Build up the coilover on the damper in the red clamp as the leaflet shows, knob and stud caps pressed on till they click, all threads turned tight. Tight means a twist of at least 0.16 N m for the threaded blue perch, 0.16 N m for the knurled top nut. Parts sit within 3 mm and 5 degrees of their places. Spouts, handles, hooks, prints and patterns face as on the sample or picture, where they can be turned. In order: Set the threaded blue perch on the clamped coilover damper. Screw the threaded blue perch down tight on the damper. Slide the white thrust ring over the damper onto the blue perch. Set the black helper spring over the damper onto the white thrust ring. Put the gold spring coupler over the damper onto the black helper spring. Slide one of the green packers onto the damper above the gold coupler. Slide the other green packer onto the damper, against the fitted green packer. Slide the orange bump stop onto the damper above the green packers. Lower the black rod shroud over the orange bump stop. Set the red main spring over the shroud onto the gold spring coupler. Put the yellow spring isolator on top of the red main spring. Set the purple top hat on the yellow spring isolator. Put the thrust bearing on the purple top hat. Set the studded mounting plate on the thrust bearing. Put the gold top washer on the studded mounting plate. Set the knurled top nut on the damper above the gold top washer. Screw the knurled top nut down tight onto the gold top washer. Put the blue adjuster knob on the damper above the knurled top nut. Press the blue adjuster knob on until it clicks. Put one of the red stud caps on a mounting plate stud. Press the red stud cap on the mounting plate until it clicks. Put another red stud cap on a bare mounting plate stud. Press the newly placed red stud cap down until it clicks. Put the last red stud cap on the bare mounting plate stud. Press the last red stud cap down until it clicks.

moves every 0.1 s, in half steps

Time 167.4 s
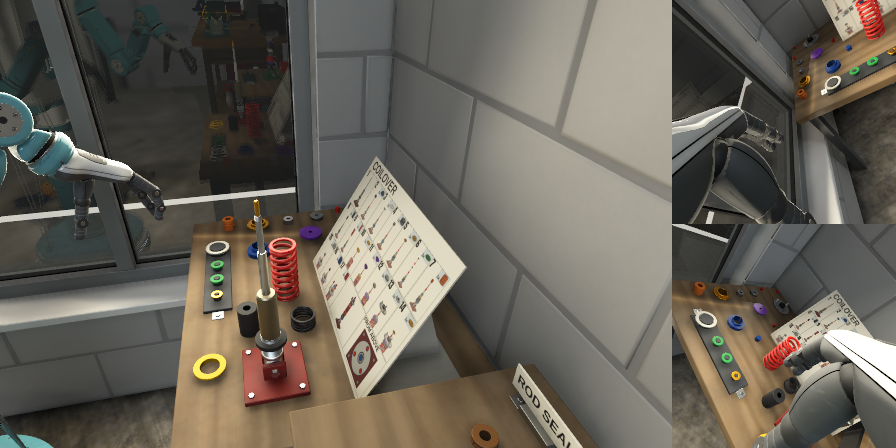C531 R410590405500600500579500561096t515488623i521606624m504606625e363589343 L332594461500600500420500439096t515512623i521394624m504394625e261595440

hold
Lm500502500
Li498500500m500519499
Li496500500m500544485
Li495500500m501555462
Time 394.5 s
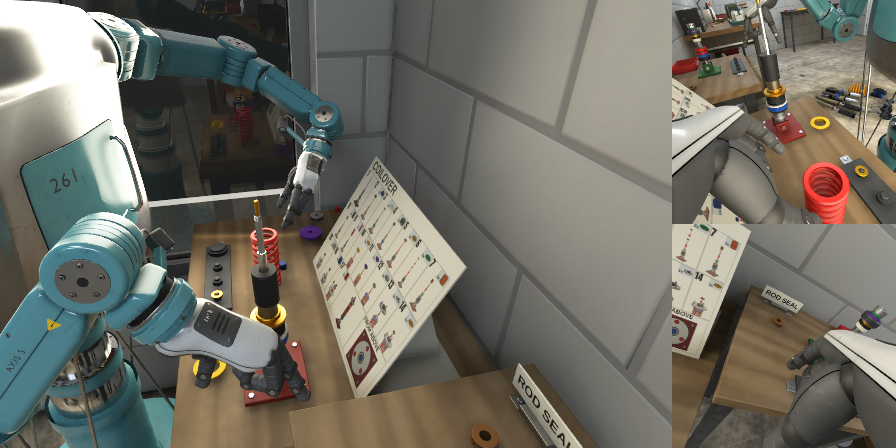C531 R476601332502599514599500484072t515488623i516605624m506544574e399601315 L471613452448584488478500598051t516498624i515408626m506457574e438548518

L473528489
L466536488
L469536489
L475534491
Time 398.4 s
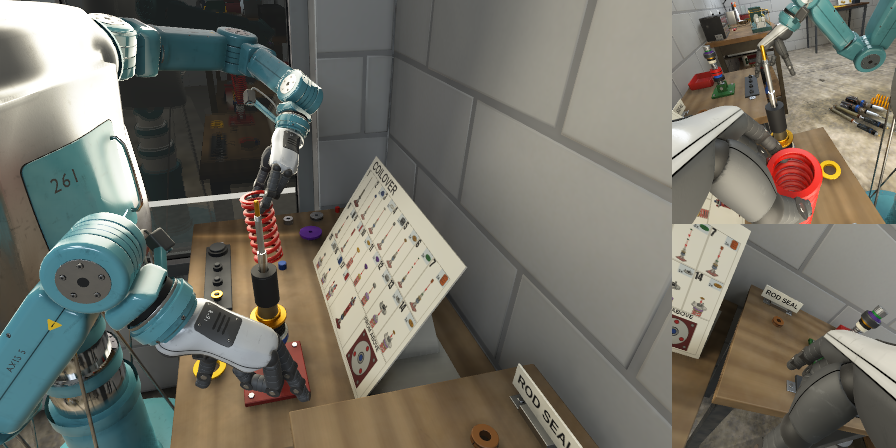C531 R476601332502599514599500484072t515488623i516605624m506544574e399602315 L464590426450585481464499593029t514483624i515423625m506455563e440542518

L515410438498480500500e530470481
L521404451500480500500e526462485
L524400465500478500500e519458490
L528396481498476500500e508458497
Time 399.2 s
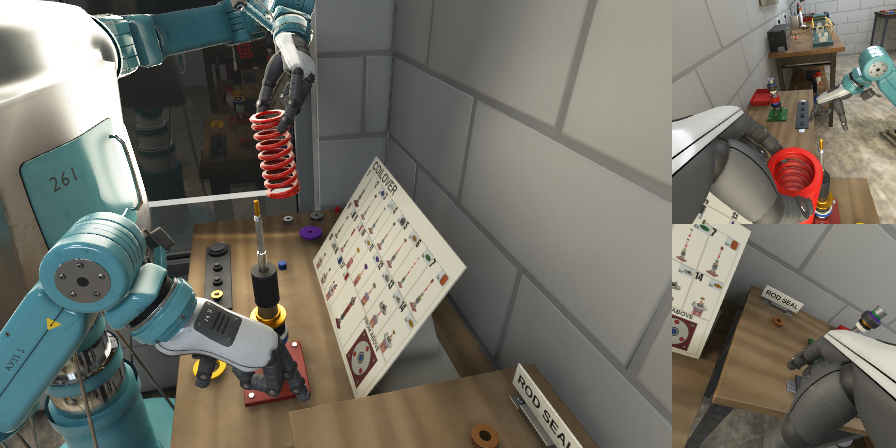C531 R476601333502599514599500484072t515488623i516605624m506544574e398601315 L475548415460585465434500575029t515483624i515423625m506455562e446526514

L512416442500480500500
L501434419500486500500
L489452403498492500500e547452434
L485466401498494500500e542456429
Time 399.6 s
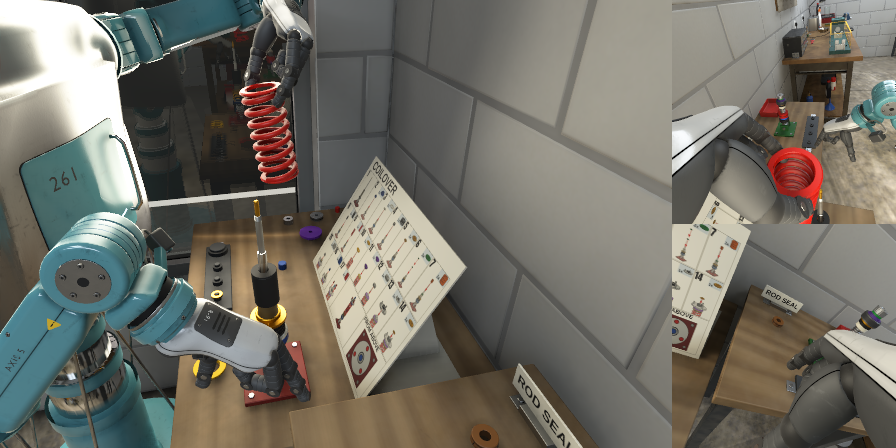C531 R476601332502599514599500484072t515488623i516605624m506544574e398601315 L475536397463584462428500569029t515483624i515423625m506455562e455516502

L483474405e536456428
L488490427500496500500e526472445
L494510460
L496520486
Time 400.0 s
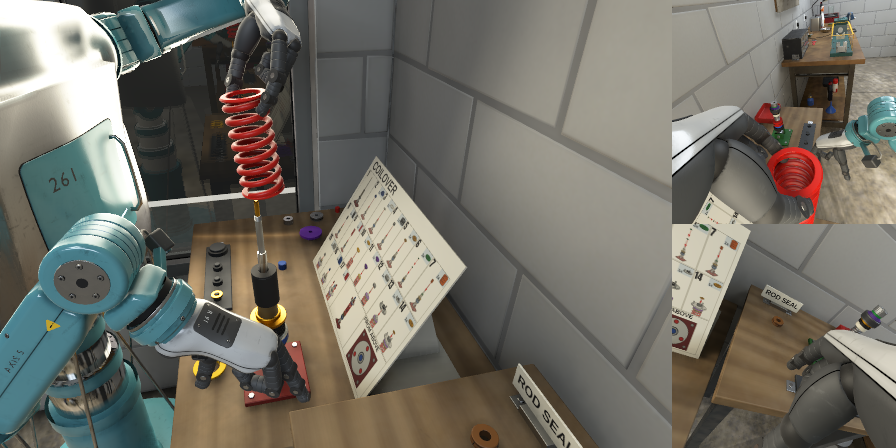C531 R476601332502599514599500484072t515488623i516605624m506544574e398601315 L472536384463585461426499568029t515483624i515423625m506455562e461510491

L500512498
hold
hold
hold
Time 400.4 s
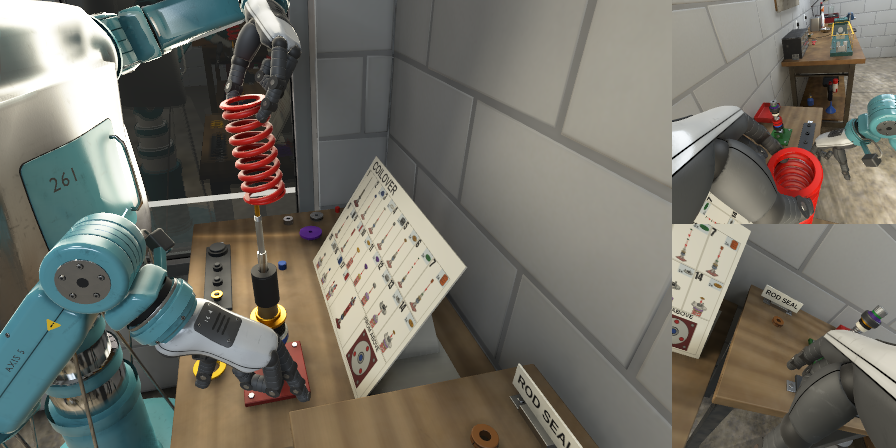C531 R476601332502599514599500484072t515488623i516605624m506544574e398601315 L472537384463585461426499568029t515483624i515423625m506455562e461511490

L500500502498500502500
L502500504499500506500
L502500504499500508500
L502500502499500508500
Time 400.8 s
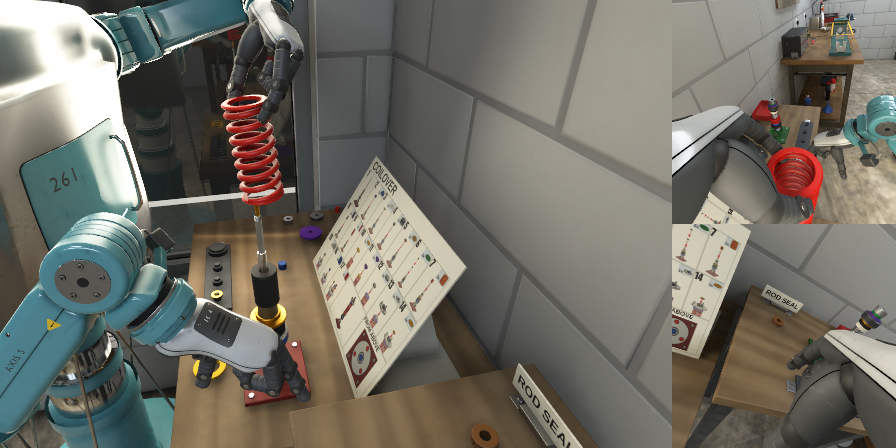C531 R476601332502599514599500484072t515488623i516605624m506544574e398601315 L472537384460583460427497568029t515483624i515423625m506455562e461512491

L500502502499500508500
L500502502501500508500
L502506504501500508500
L502514502499500508500
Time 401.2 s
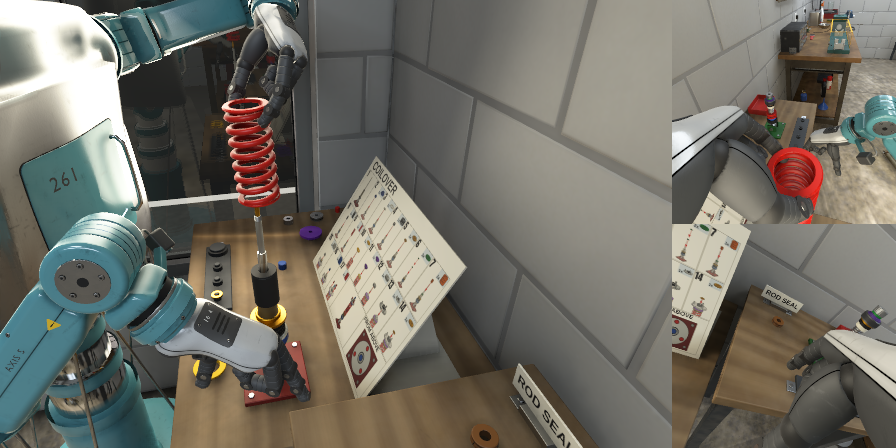C531 R476601332502599514599500484072t515488623i516605624m506544574e398601315 L473538385455580461427492568029t515483624i515423625m506455562e462514491

L502536502
L500556502
L498572502e501526508
L500576500
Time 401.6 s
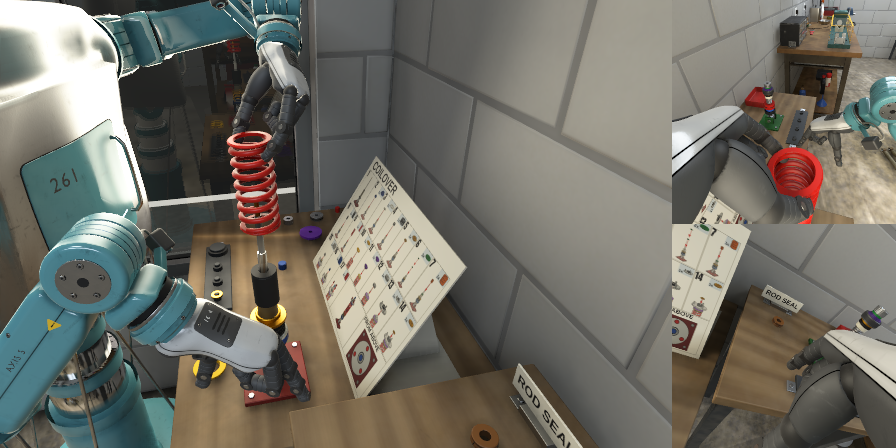C531 R476601332502599514599500484072t515488623i516605624m506544574e399601315 L473551385454579460427491568029t515483624i515423625m506455562e462519492

L500578500
L500574500
L500560500
L500542500
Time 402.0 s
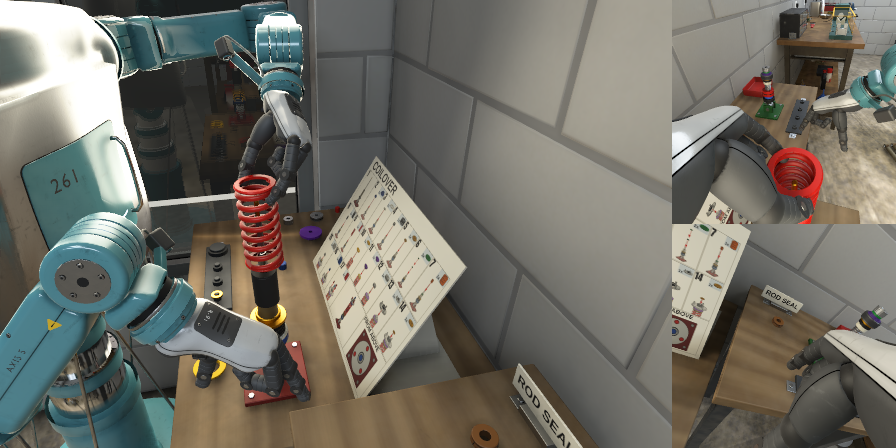C531 R476601332502599514599500484072t515488623i516605624m506544574e399602315 L473566385454579460427492568029t515483624i515423625m506455562e463527493

L500520500
hold
L500498502
hold
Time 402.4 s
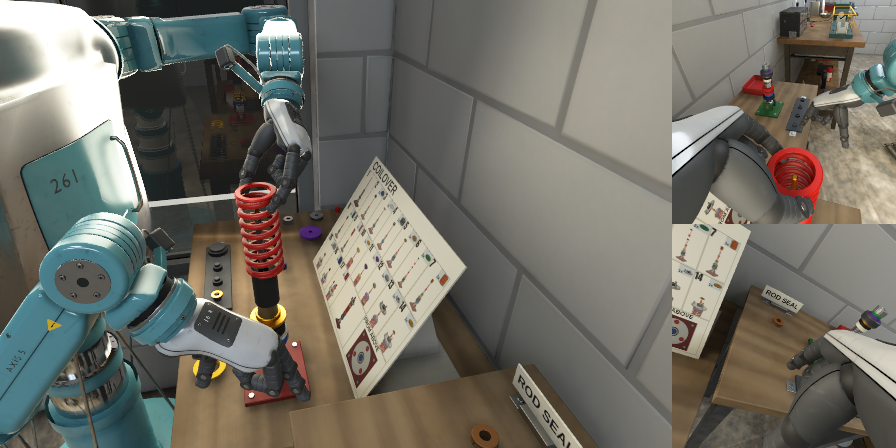C531 R476601332502599514599500484072t515488623i516605624m506544574e399602315 L473568385454579460427492568029t515483624i515423625m506455562e463528493

hold
L500496500
L500496500500500502500
L500496500498500504500t504474494
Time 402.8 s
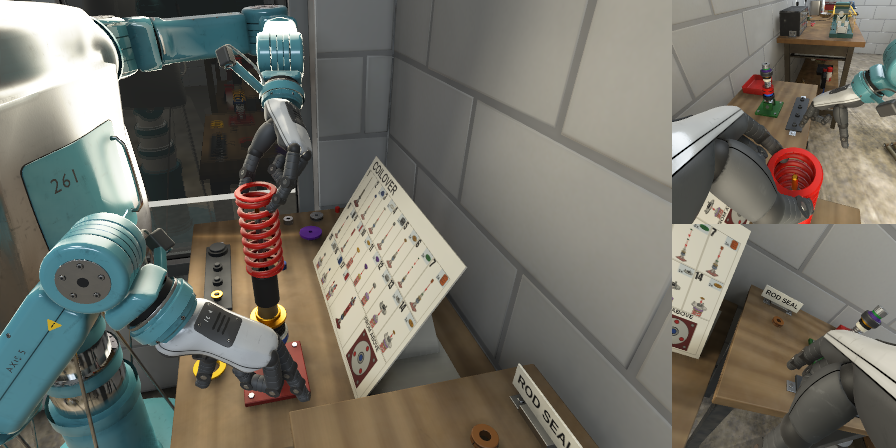C531 R476601332502599514599500484072t515488623i516605624m506544574e399602315 L473567385453579460427491568029t515483624i515423625m506455562e463528493

L500500500
hold
hold
hold
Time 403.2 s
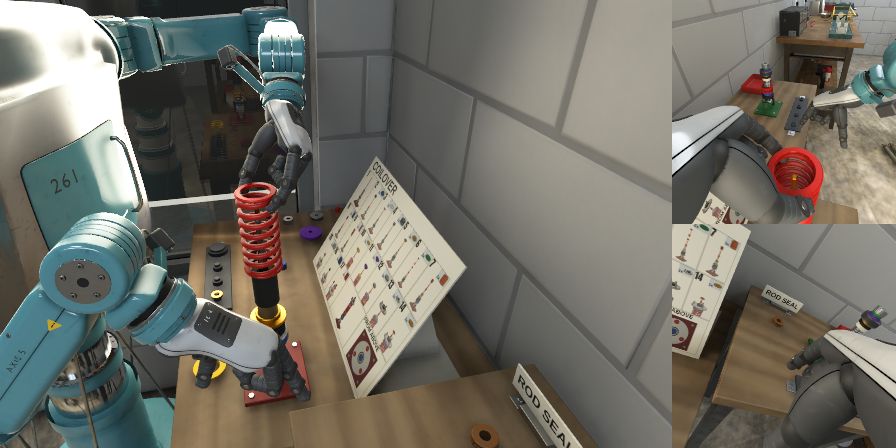C531 R476601332502599514599500484072t515488623i516605624m506544574e399602315 L473568385452578460427491568029t516483624i515423625m506455562e463529493

L500504500
L500510498
L500520498
L500528500
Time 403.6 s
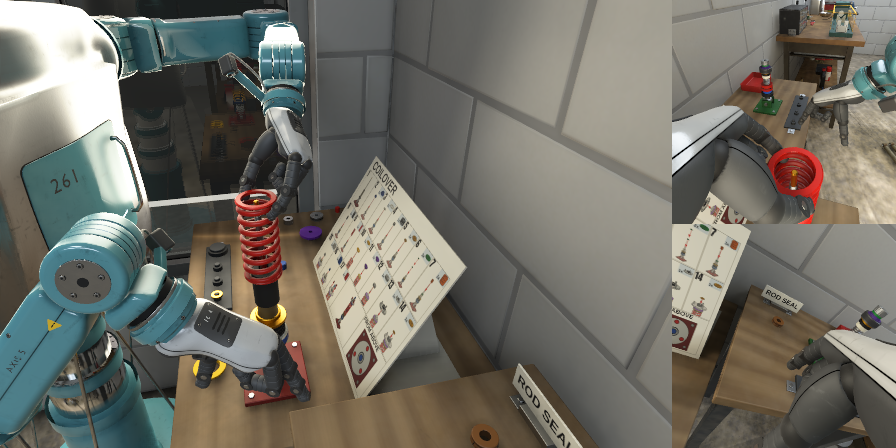C531 R476601332502599514599500484072t515488623i516605624m506544574e399602315 L473571384452578460427491568029t516483624i515423625m506455562e463530492

L500542500e500516500
L500556500e500522498
L500562500e500530498
L500560500e500530498
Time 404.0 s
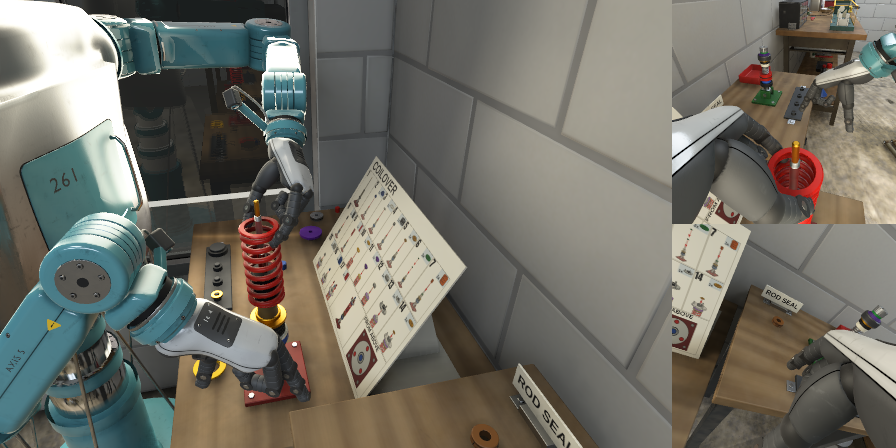C531 R476601332502599514599500484072t515488623i516605624m506544574e399601315 L473581384452578460427491568029t516483624i515423625m506455562e463535492

L500548502e500524496
L500532502e500516496
L500524500e500512498
L500518500t502480496i502519496
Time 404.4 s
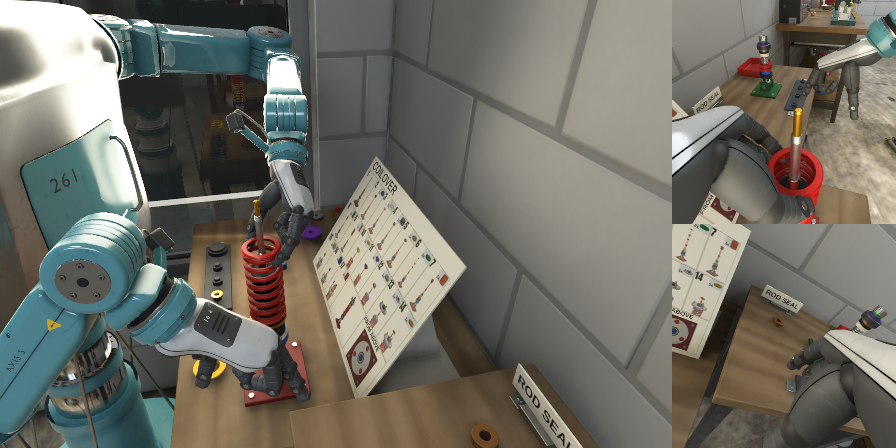C531 R476601332502599514599500484072t515488623i516605624m506544574e399601315 L473591384452578460427491568029t516483624i515423625m506455562e463540491

Lt501493499i501506499
Lt500501500i500499500
L500500500t500501500i500499500
Lt500502500i500499500
Lt500502500i500498500
Lt500506500i500495500m500501502
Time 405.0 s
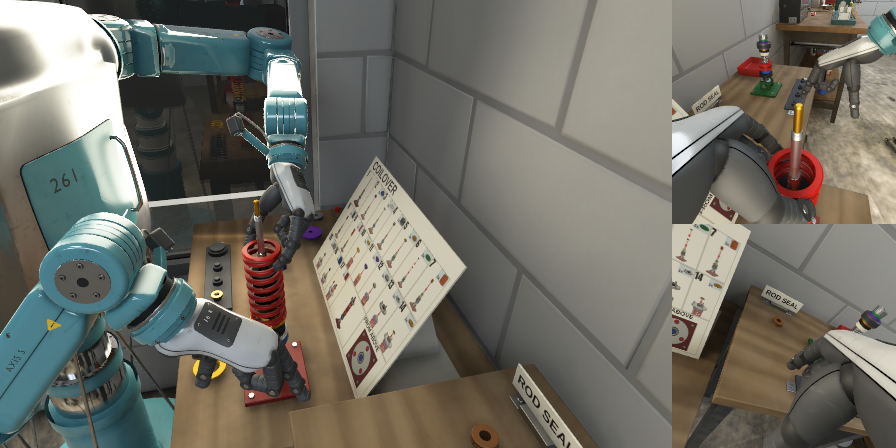C531 R476601332502599514599500484072t515488623i516605624m506544574e399601315 L473591384452578459427491568034t516486624i515420625m506455562e463540491

Lt500511500i500489500m500501505
Lt499508500i500492500m500501506
Li500496500m500500506
Lm500500506
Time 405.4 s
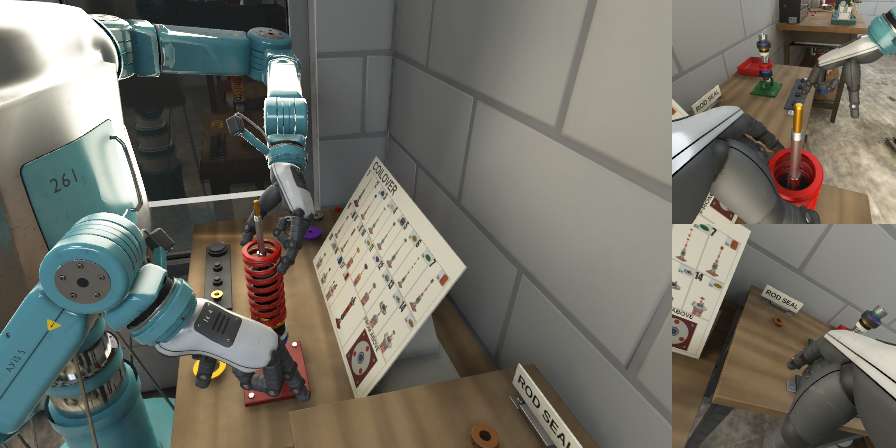C531 R476601332502599514599500484072t515488623i516605624m506544574e399601315 L473591384452578460427491568047t515495624i515411625m506456568e463540491

Lm500500505
hold
Lm500500502
hold
hold
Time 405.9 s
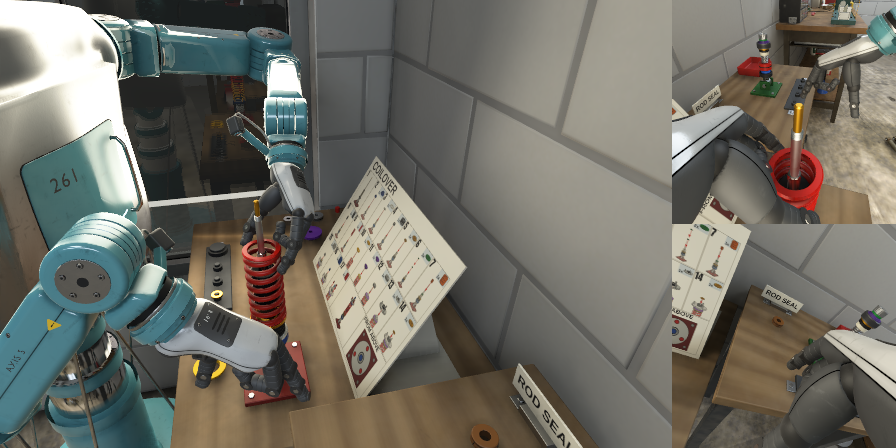C531 R476601332502599514599500484072t515488623i516605624m506544574e399601315 L473591384452578460427491568047t515496624i515411625m506456574e463540491

L511480511
L523460522t500501500i500499500
L532444537500498500500
L528446549500496498500
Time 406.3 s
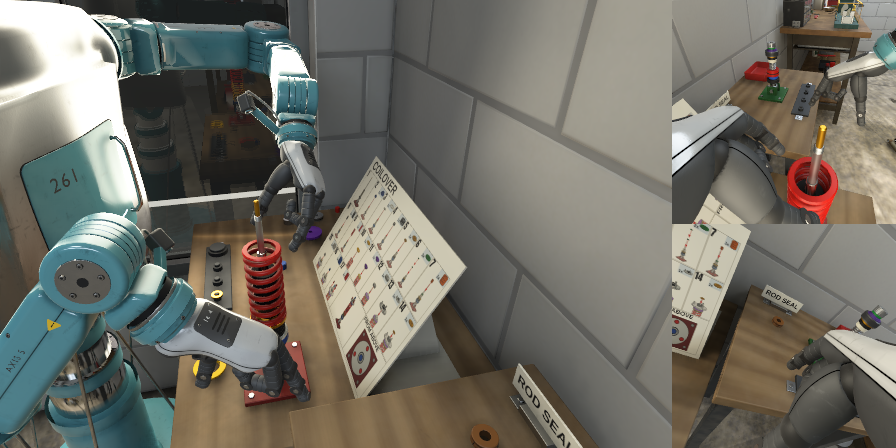C531 R476601332502599514599500484072t515488623i516605624m506544574e399601315 L478583390453578459426491567048t515496624i515410625m506456574e462537495

L500480568500488496500
L465522580502482496500
L441556569500480496500
L435576548500484496500
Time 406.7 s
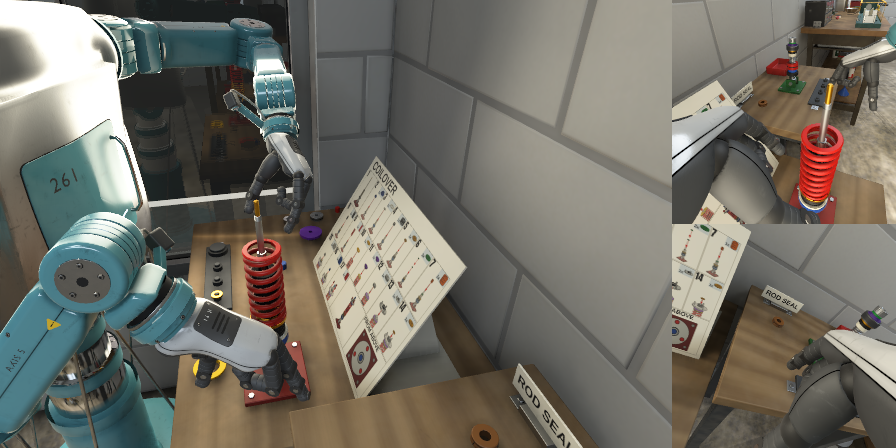C531 R476601333502599514599500485072t515488623i516605624m506544574e399601315 L470589405461580454418494557048t515496624i515410625m506456574e451537509

L434590523500490496500
L438594505500496496500
L441598493499498494500
L444600486501498494500e482578486
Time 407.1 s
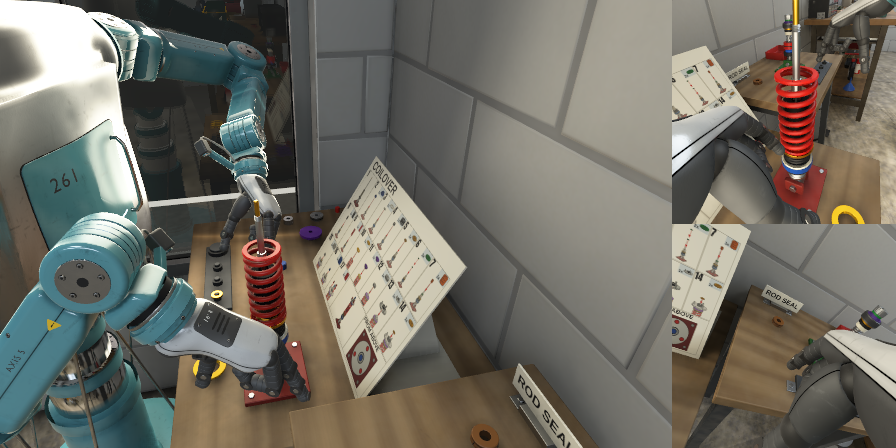C531 R476601332502599514599500484072t515488623i516605624m506544574e399601315 L457609405466581452416496554048t515496624i515410625m506456574e444551513

L451600477505500491500
L460600468509502489500
L467598461511504489500
L473590459511504489500
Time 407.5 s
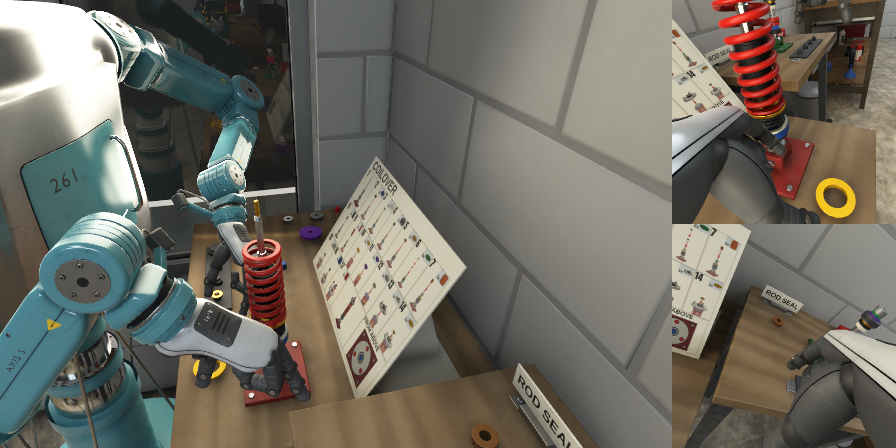C531 R476601332502599514599500484072t515488623i516605624m506544574e399602315 L449630399470585457417499556048t515496624i515410625m506456574e441568505

L480570466509504491500
L487548477505502493500e500534466
L495526489504502496500e502514482
hold
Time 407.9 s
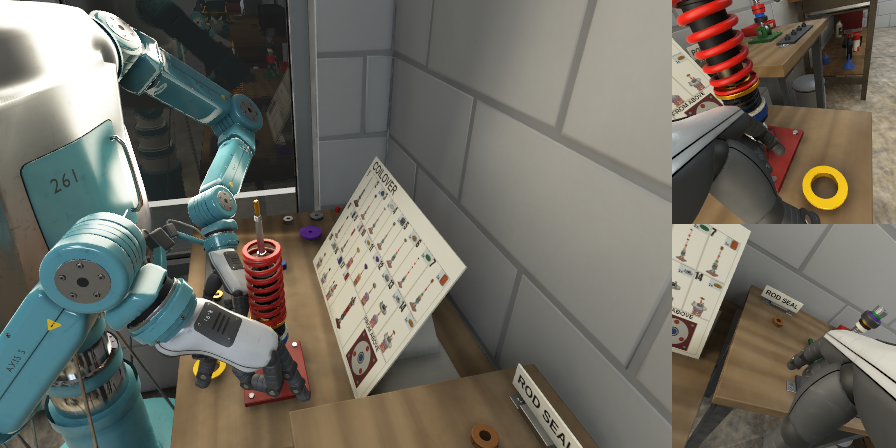C531 R476601332502599514599500484072t515488623i516605624m506544574e399602315 L447639394473588461418500557048t515496624i515410625m506456574e441577498

hold
hold
hold
L494514487
L489530475
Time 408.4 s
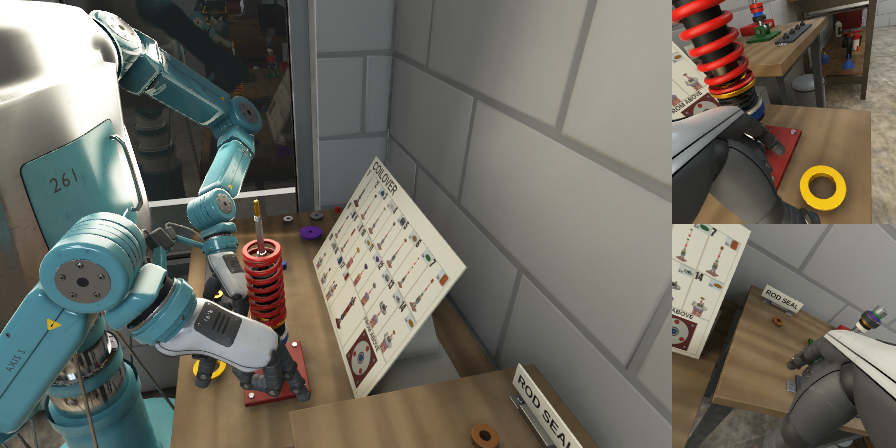C531 R476601332502599514599500484072t515488623i516605624m506544574e399601315 L446641393473588461418500557048t515496624i515410625m506456574e441578497

L486538469
L487538471
L490536479
L490532485
